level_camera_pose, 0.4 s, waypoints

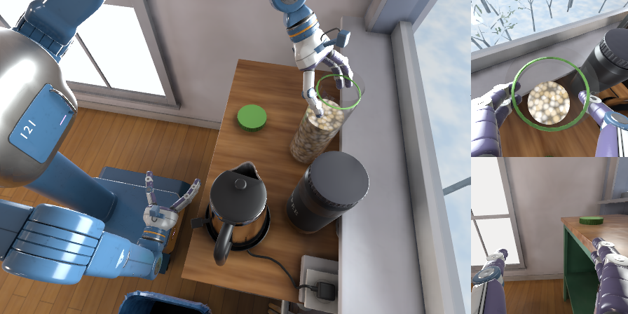R -185 709 283, 19 3 98, 98 0 -19, 126, tips 0 -76 146, 12 74 146, -12 74 147. L 220 453 389, 52 72 -45, -66 0 -75, 90, tips 0 55 146, 12 -53 147, -12 -52 147. Camera 722, 0 89 45, 100 0 0
R454677321519503598598500481126t500500500i500500500m500500500 L555613347552572455434500425090t500500500i500500500m500500500

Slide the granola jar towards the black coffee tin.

R453677321519503598598500481126 L555613347552572454434500425076t500467497i500528498m500526498
